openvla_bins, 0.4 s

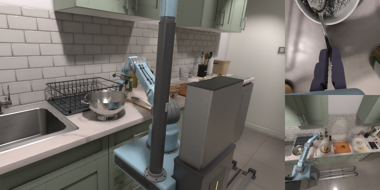R -180 -49 1526, -30 89 33, 23 -27 94, 7. Base. Camera 1351, 5 -96 -29

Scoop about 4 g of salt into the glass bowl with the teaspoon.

131 126 130 128 118 161 1 128 128 128
